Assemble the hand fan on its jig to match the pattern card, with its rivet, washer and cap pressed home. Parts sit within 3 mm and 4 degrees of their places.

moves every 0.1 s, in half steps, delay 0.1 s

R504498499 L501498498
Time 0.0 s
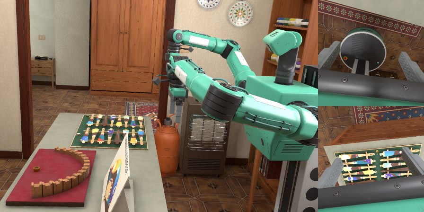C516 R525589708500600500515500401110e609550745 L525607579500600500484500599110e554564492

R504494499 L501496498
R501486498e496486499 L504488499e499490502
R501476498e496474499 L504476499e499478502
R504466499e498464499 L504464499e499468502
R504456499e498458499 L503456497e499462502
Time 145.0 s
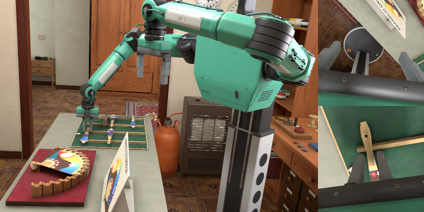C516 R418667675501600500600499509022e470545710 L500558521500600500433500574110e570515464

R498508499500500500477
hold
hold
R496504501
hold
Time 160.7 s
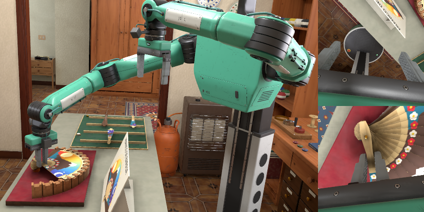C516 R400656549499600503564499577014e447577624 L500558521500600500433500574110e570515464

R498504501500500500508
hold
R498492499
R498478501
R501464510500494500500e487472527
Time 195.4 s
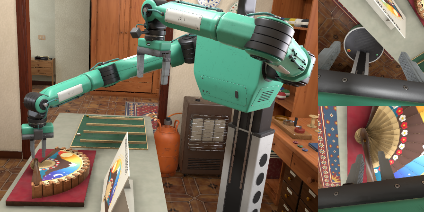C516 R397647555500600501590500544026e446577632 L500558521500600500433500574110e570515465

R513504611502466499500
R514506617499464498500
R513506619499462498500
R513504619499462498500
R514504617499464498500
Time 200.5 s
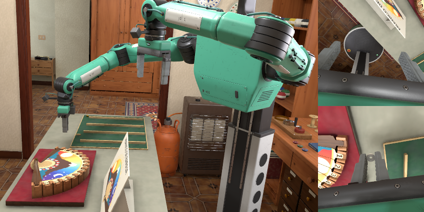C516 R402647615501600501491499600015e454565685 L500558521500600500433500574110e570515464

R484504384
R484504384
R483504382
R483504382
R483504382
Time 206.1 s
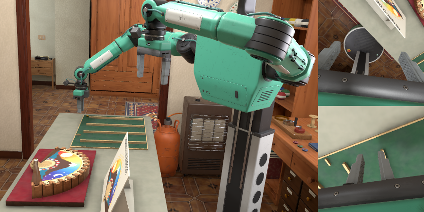C516 R403647710501600501512499599026e475537714 L500558521500600500433500574110e570515464

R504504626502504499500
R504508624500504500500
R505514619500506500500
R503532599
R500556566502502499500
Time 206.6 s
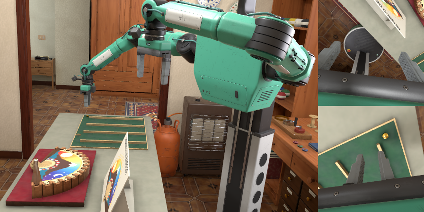C516 R406650742501600500516499599026e473542712 L500558521500600500433500574110e570515464

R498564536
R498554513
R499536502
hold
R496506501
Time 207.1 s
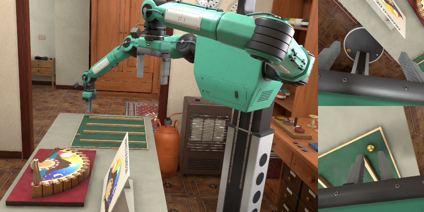C516 R406661746501600501517499599026e470552708 L500558521500600500433500574110e570515464

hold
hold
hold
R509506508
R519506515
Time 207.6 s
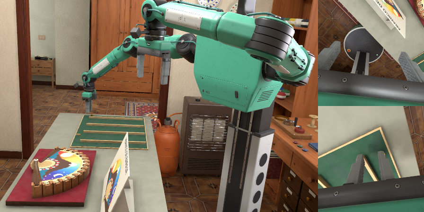C516 R407661747501600501517499599026e470552709 L500558521500600500433500574110e570515464

R522506519502500499500
R519508517
R512506511
hold
hold
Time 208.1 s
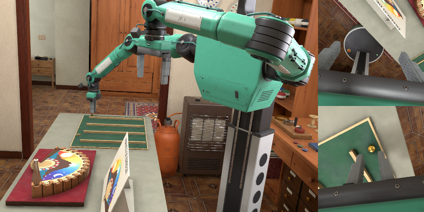C516 R412661750501600502517498599026e471549710 L500558521500600500433500574110e570515464

hold
R491516505
R486530508
R490536507
R493532504
R497520503
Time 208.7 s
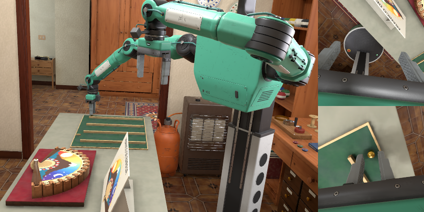C516 R411666751502600502517498599026e469558707 L500558521500600500433500574110e570515464

R497508503500500500474
hold
hold
hold
R496504501
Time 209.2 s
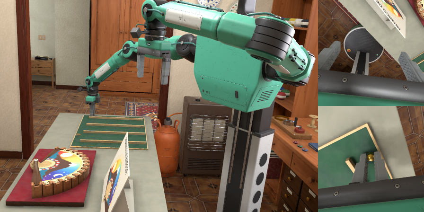C516 R411668751501600502517498599012e469559707 L500558521500600500433500574110e570515464

R496492501
R496474501
R495446497
R495426491
R495426466
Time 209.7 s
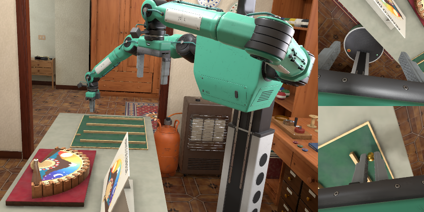C516 R410656750501600502517498599012e472546711 L500558521500600500433500574110e570515464

R493442438e535418529
R489468410e531438520
R487492389e520462513
R489502382
R489504380
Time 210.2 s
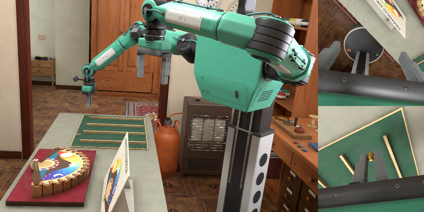C516 R408647724501600503517497599012e477533715 L500558521500600500433500574110e570515464

R489504380
R488504379
R488504383
R489504380
R489504380
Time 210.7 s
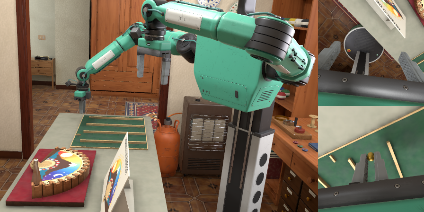C516 R406647691501600503517497599012e474537713 L500558521500600500433500574110e570515464

R489504380498500499500
R488504383
R487504381
R489504380
R489504380
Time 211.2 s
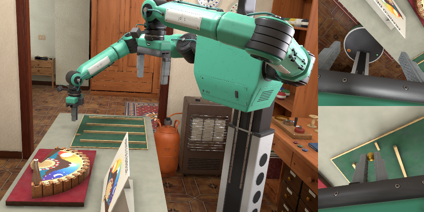C516 R403647658501600502517498599012e467550706 L500558521500600500433500574110e570515464

R488504379
R488504379
R487504381e467544443
R489504382e465538435
R489502382
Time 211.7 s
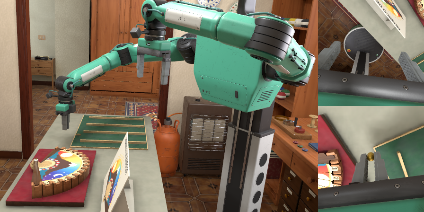C516 R401647624501600502517498598012e457564690 L500558521500600500433500574110e570515464

R489504382
R488504383
R488504379
R487504381
R488504379
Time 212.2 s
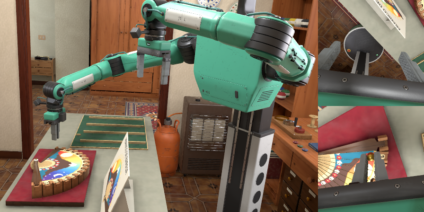C516 R398647590501600502517498599012e449575664 L500558521500600500433500574110e570515464

R489504380498500501500
R489504380
R488504391
R489506410
R493514440
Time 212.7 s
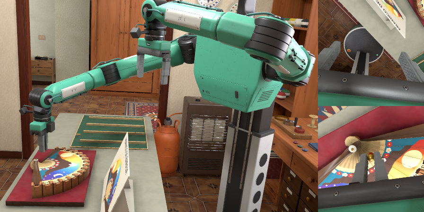C516 R396647560501600501517499599012e447579635 L500558520500600500433500574110e570515464

R496520470
R495516491
hold
hold
hold
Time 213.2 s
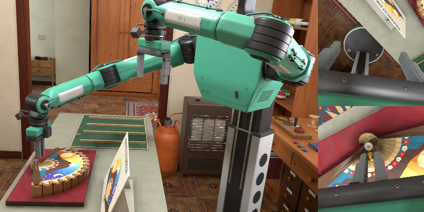C516 R396650556500600501517499599012e447580630 L500558521500600500433500574110e570515465

R487504499
R479506500
R481506499
R487506499501500502500
R492508500
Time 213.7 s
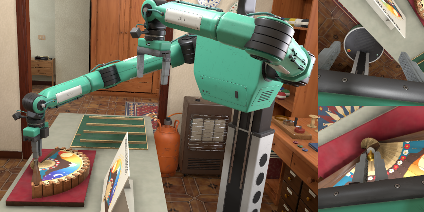C516 R393650556500600501517499599012e447579628 L500558521500600500433500574110e570515464

R494510500
R496512501
R498512501
hold
hold
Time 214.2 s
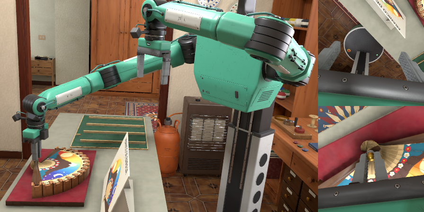C516 R392652556500600501517499599012e448580627 L500558521500600500433500574110e570515464

R496512499
R496518499
R498522501
R498522501
R498524501
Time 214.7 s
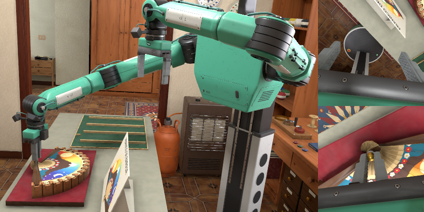C516 R392652556499600501517499598012e448580627 L501558521500600500433500574110e570515464

R498522501
R498518501
R498514501
R498508501
R498504501
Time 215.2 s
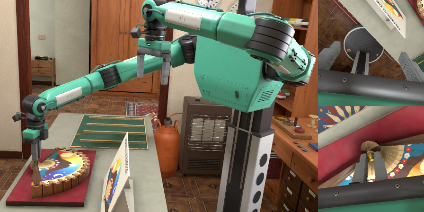C516 R392652556499600501517499599012e448580627 L500558521500600500433500574110e570515465

hold
hold
hold
R498506499499500498514
hold
hold
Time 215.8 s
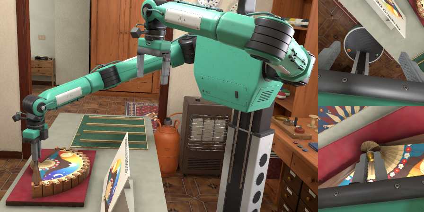C516 R392652556500600501517499599026e448580627 L500558521500600500433500574110e570515464

hold
R496502501
R496490501
R498474501
R498446501
R498420507500500500540
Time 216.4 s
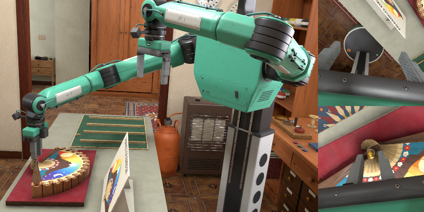C516 R393648556500600501517499598026e447577629 L500558521500600500433500574110e570515464

R500408529500500500540
R501408554502500499540
R502420566501500498540
R503434563499500498528
R503456547
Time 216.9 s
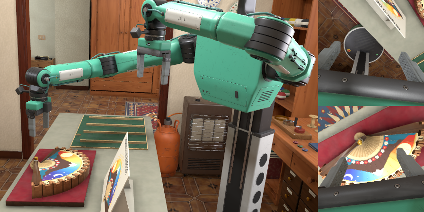C516 R393623568499600501518499598109e444568647 L500558521500600500433500574110e570515464

R501478527
R497492511
hold
hold
hold
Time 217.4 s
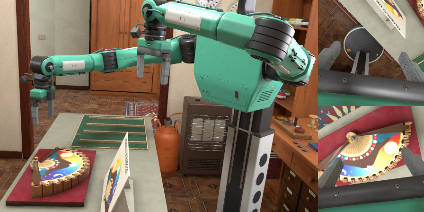C516 R394617573500600501517499598109e444566651 L500558520500600500433500574110e570515464

hold
R498504501
hold
hold
hold
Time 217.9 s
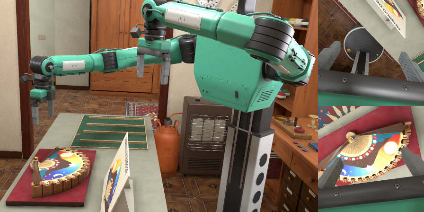C516 R394617573500600501517499598109e444566651 L500558521500600500433500574110e570515464

hold
hold
hold
hold
hold
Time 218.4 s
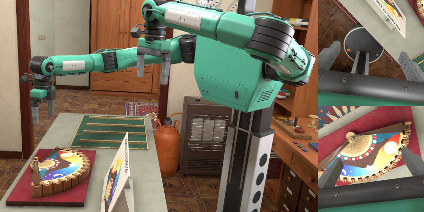C516 R394617573500600501517499598109e444566651 L500558521500600500433500574110e570515464

done
